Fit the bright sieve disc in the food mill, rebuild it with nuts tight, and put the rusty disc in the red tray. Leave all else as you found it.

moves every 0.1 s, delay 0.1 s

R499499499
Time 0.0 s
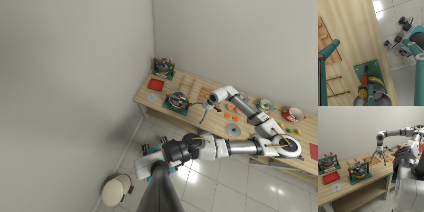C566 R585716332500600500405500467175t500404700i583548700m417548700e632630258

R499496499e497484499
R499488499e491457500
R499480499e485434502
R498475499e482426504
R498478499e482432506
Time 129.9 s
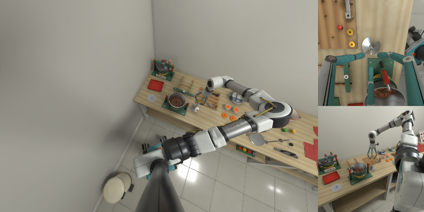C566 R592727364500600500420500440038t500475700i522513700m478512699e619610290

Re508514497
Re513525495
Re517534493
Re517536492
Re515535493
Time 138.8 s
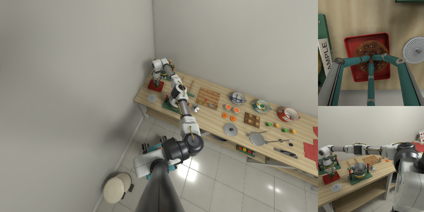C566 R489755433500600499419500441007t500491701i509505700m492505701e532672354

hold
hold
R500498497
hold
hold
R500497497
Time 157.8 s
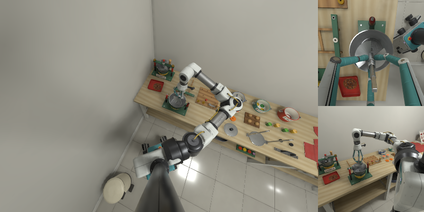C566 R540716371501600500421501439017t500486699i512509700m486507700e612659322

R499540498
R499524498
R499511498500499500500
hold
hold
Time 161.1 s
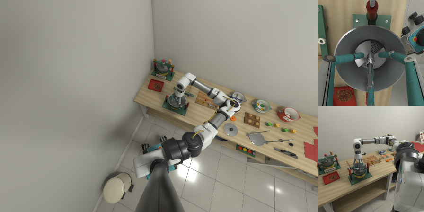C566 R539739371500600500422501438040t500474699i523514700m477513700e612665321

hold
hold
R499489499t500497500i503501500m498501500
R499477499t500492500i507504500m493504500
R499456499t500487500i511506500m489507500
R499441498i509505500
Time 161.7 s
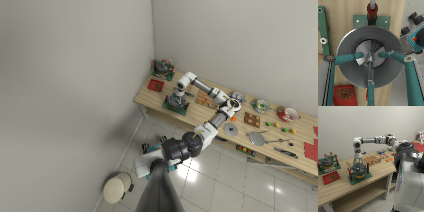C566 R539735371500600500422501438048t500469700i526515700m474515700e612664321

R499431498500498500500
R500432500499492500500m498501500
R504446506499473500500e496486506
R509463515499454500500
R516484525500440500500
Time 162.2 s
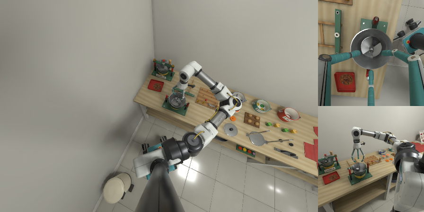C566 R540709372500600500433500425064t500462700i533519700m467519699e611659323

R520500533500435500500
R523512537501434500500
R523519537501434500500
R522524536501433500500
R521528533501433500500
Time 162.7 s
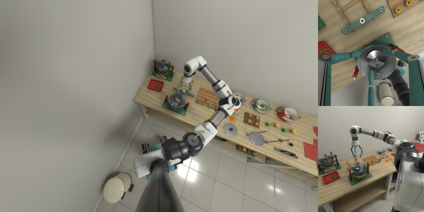C566 R549712387499600499522500402064t500462700i533519700m467519699e610659325

R520530532501433500500
R519532530502433500500
R518534529502433500500
R517536528501433500500e494506505
R516538525501433500500
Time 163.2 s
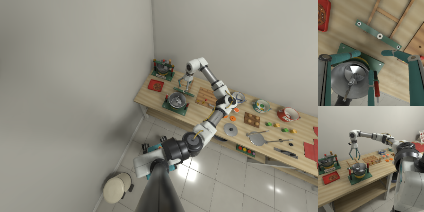C566 R557726401499600500593501464064t500462700i533519700m467519699e607662327

R515539524501433500500
R513540522501433500500
R513541520501434500500
R511539517501434500500
R509533514501437500500
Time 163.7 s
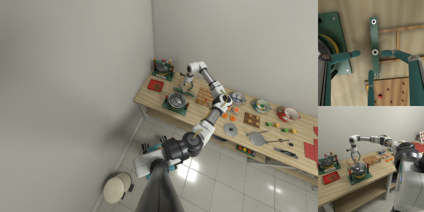C566 R564743411499600499582501558064t500462700i533519700m467519699e603666330

R505521509501455500500
R502509504501476500500
hold
hold
hold
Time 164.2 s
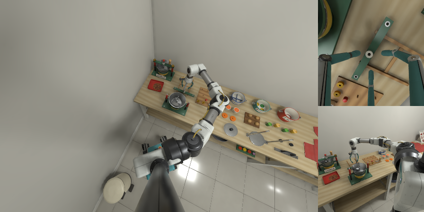C566 R566751415500600500544501590064t500462700i533519700m467519699e600669332

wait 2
R500509497
R501521497
R501533497
R500535498500499500500
R499530498
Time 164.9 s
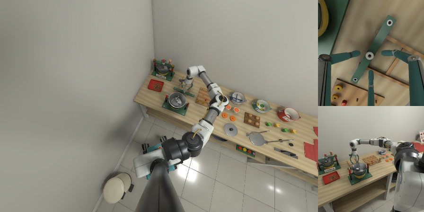C566 R566757414500600500544501590064t500462700i533519700m467519699e600671332

R499521498
hold
R499503499
hold
hold
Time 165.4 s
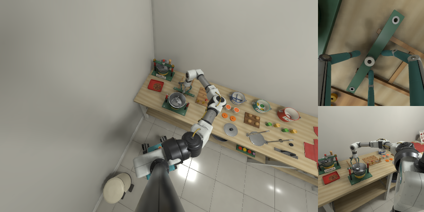C566 R566766414500600499543501590064t500462700i533519700m467519699e598675332

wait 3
R500498498
hold
hold
Rt500518500i490494500m510494500
hold
hold
Rt500505500i495497500
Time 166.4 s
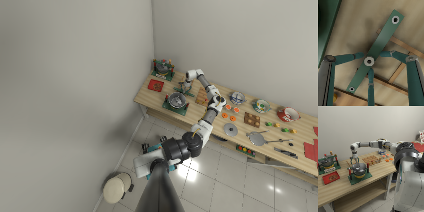C566 R566766414500600500543501590043t500476700i526515700m474515700e598675332

Rt500507499i495496499m504496500
Rt500510498i494495499m505494499
Rt500512497i495493498m506493499
Rt500514496i495492498m505492498
Rt500515495i497491497m505491497
Rt500517494i498491497m505490497
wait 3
R499490499
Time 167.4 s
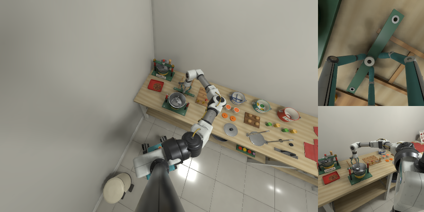C566 R566766414500600499543501590037t500479699i522515699m478515699e598675332

R499481499
R498468498
R498457496
R495449491
R493445488500499500500
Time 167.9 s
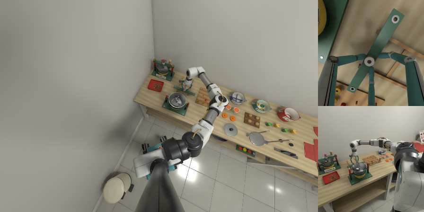C566 R566756414500600500543500590037t500479699i523515699m478515699e600672332

R489444483
R487445480
R485447476
R484449473500499500500
R481451470
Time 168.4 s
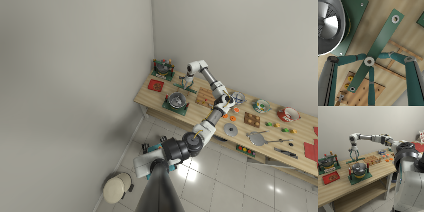C566 R560731405500600500542500591037t500479699i523515699m478515699e606663328

R479455466
R477458464
R476460462
R475463460499499500500
R474467458
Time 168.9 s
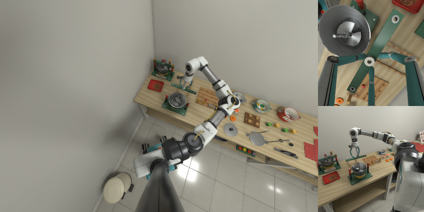C566 R552716392500600501542499591037t500479699i523515699m478515699e609659325

R474473457
R474480458
R478490464499499500500e505495495
R482499472
R488509482
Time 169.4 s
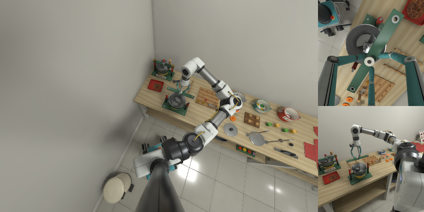C566 R542707375500600500540500591037t500479699i523515699m478515699e611656324

R493515489
R497512494
R498506497
hold
hold
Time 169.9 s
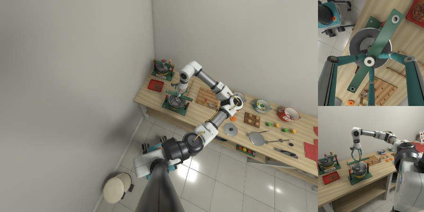C566 R540712372500600500540500592037t500479699i523515699m478515699e611657323

hold
R500502499500500499500
R500506498
R499510498500501498500
R499511498499501498500
R498511499499501497500
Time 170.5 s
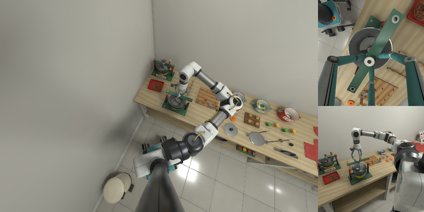C566 R540714372501600499540500591037t500479699i523515699m478515699e611658323

R498511499499501498500
R498511499500501498500
R499510498
R499506498
hold
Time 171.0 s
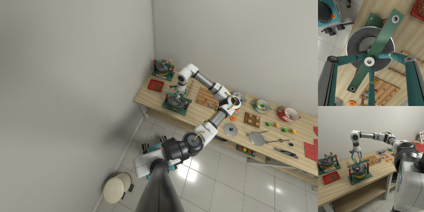C566 R540719372504600498542500591037t500479699i523515699m478515699e610659324

hold
hold
R499499498
R499500498500500501500
R499501498
R499501499
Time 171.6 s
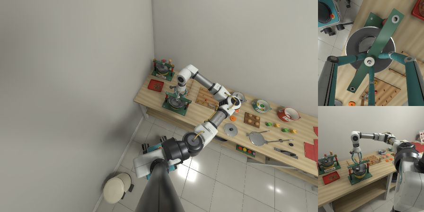C566 R540721372503600499542500591037t500479699i523515699m478515699e610659324

R499502499
R498503499
R498504498t500501500i501498501m499497500
R499504498t500502501i501497502m498496500
R499504498t500503501i502495503m498494500
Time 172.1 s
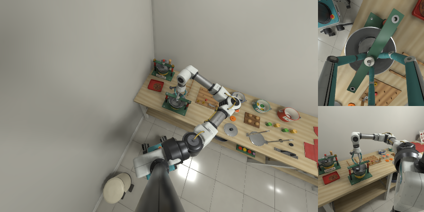C566 R540723372503600498542500591039t500478700i523515699m477515700e610660324

R499505498t500507500i501494502m498492500
R499504498t500510498i500493500m499492500
R499505498t500513495i498493497m500493499
R500506499
R500508499
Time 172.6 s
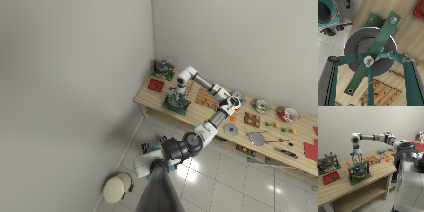C566 R540725372503600498542500591039t500477700i524514701m476513700e611661324

R500510499t500505499i498499498m502500500
R500511499t500507499m504500500
Rt500509498i498498498m505500499
R500502499t500509498i499496499
Rt500506499i499495500m501498499
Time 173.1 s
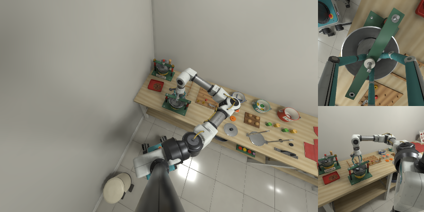C566 R540729372503600498542500591035t500482699i523515698m479515699e611662323

Rt500504499i500494501m498496499
hold
hold
R499499498
hold
R499500498500501500500
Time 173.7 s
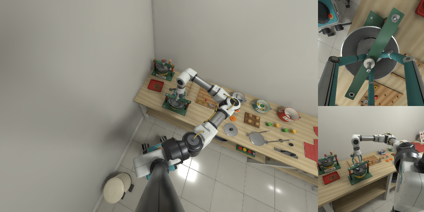C566 R540729372503600498542500591035t500481700i523513700m478514699e611662323

R500500498
R500500497
R500500497501500501500
hold
R500500498
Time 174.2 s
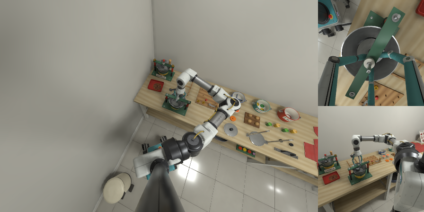C566 R540730372503600499543500590035t500482699i523513700m478514699e611662323

hold
hold
hold
hold
hold
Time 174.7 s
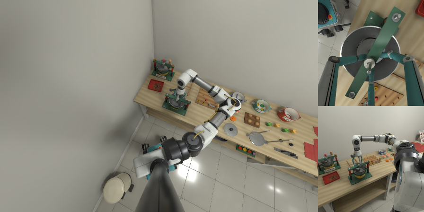C566 R540730372502600499543500590035t500482699i524512700m478514699e612662322

R499499498
R499500498500500501500
R499501498
hold
R499500498
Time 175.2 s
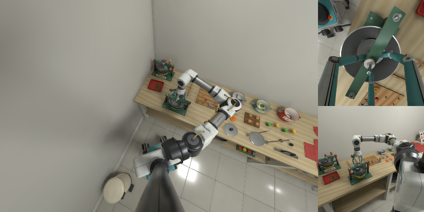C566 R540731371501600499543500590034t500482699i524512700m478514699e612662322

R499500498501500501500
R500501499
R500501499t500495501i499502500m499499502
Rt500493501i499504499
R499500498t500491502i499505499m499500503
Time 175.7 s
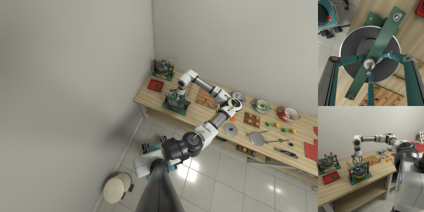C566 R540732372500600500543500590036t500481699i523513700m476513700e613662321

R499500498t500499500i500501499m500501500
Rt500503499i501498500m501499498
Rt500505499m502498496
Rm502497496
Rt500492500i506503501m498500497
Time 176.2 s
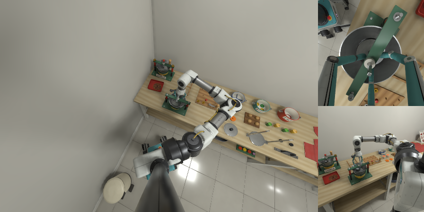C566 R540732372500600500543500590037t500479699i523514699m477514699e613662321

Rt500487500m494502499
Rm490504501
Rm489505504
Rm494503504
Rm502499502
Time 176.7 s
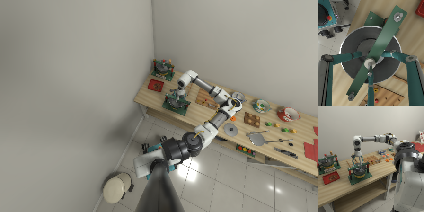C566 R540732372500600500543500590058t500467700i529517700m466519700e613662321

Rm506497499
hold
hold
hold
R499489499t500501500i498499500m501499500
R500477499t500509498i489493497m511494497
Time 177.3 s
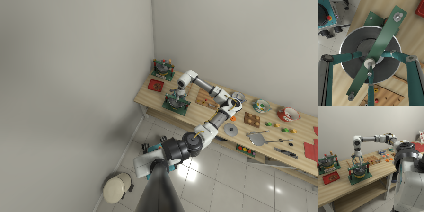C566 R540732372500600500543500590054t500467700i529517700m471517700e613662321

R499459499t500502500i499499500m502499500
R499447498500502500500
R500443497500510500500i505502501
R504449496500521500500
R514466492500536500500
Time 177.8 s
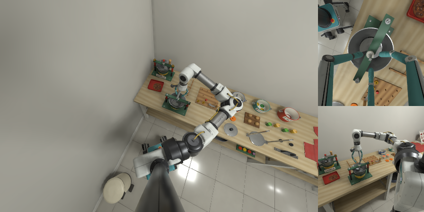C566 R540714372500600500548500588050t500469700i527516700m473516699e612659322

R524483488500548499500
R533498483500556499500
R537507481500560500500
R539512481500561500500
R538513481500561500500
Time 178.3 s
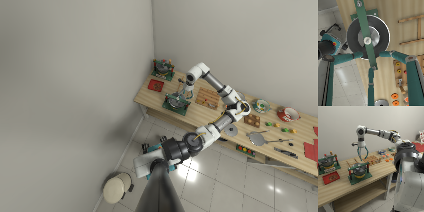C566 R552710366500600500595500532050t500469700i528516700m473516699e619655314

R535512482500560500500
R530510485500557500500
R520507489500540500500
R509503494500521500500
hold
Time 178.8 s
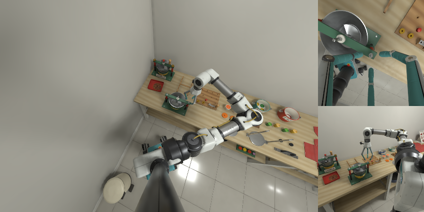C566 R565715361500600500590500457050t500469700i528516700m473516699e627651298

hold
R499498499500500499500
hold
hold
R499499499500500500500t500513500i503502500m496502500
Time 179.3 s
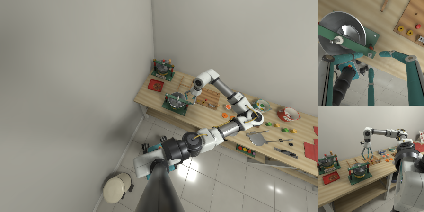C566 R565715360500600500589500454050t500469700i528516700m473516699e627651297

Rt500517501
Rt500517501
Rt500513500
hold
hold
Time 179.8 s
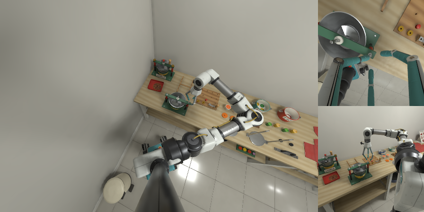C566 R565715360500600500589500454040t500491700i530518700m469518699e627651298

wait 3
R499502498
R500506497
R501509497
R501509497
hold
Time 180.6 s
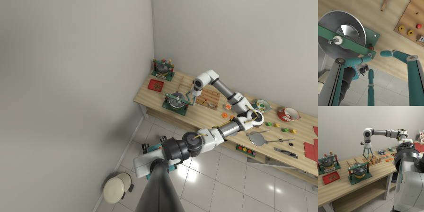C566 R566717360500600500589500454039t500493700i530518700m469518699e627650297

R500502498
hold
hold
R499499498
hold
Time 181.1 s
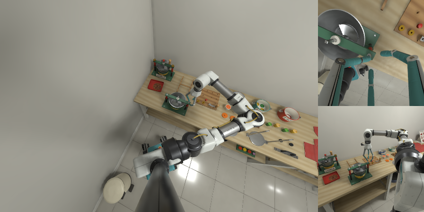C566 R566719360500600500589500454039t500493700i530518700m469518699e627650296

hold
hold
R499499498
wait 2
R499500498
R500501498
R500502498
R501502498
R500502498
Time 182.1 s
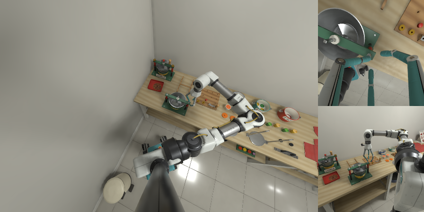C566 R566719359500600500589500454039t500493700i530518700m469518699e628650296

R500502498
R500502498
hold
R501501498
R501500498
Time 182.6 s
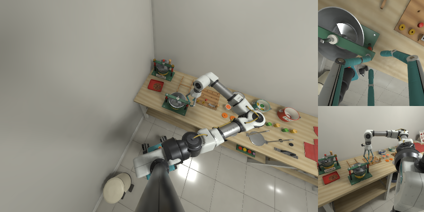C566 R567721359500600500589500454039t500493700i530518700m469518699e628650295

R502500498
R502499497
R502499497
hold
R501498498
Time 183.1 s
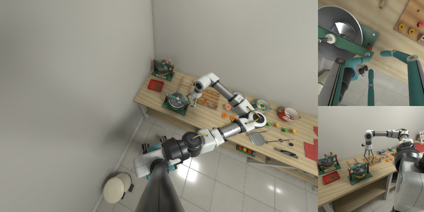C566 R568721359500600500589500454039t500493700i530518700m469518699e628650294

R501497498
R502496497
R502495497
R502495497
R501495498
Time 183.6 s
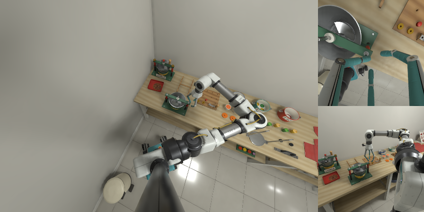C566 R569720358500600500589500454039t500493700i530518700m469518699e629649293

hold
hold
hold
R500490499500493500500t500484500i490494500m510494500
R502482501500486500500t500480500i492496500m508495500
R509480507501476500500
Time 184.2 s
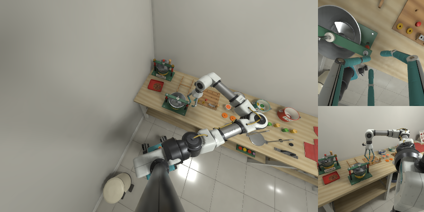C566 R569719358500600500589500455039t500490700i529517700m471517700e629649292

R518489513500470500500
R529508521500466500500
R537527527500465500500
R540545530500465500500
R540555529501464500500
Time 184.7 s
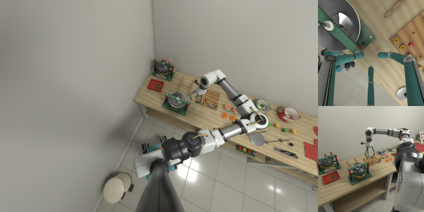C566 R578718365500600500600500496040t500473700i523514700m477513699e629648292

R538561528501464500500
R538562527501464500500
R537561526501464499500
R535559525501464499500
R529549521501464499500
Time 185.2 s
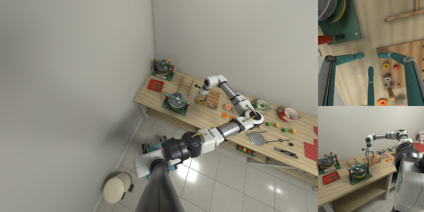C566 R595744378499600499588501547040t500473700i523514700m477513699e627652297

R522537516501466500500
R513520509501476500500
hold
R500501500
hold
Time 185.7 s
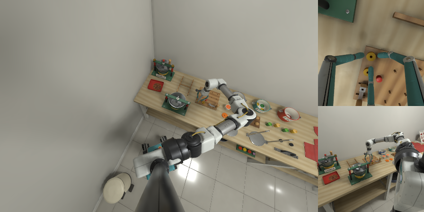C566 R604759384499600499562501579040t500473700i523514700m477513699e624657302

R499498499501500500500
hold
R499498498
hold
R499500499
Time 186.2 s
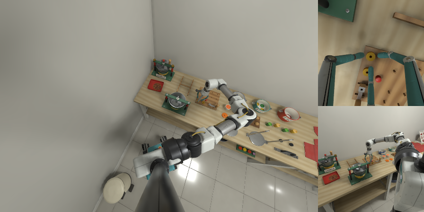C566 R604759384500600500561500579040t500473700i523514700m477513699e625657302

R500508498
R500516497
R499520497
R499517498
hold
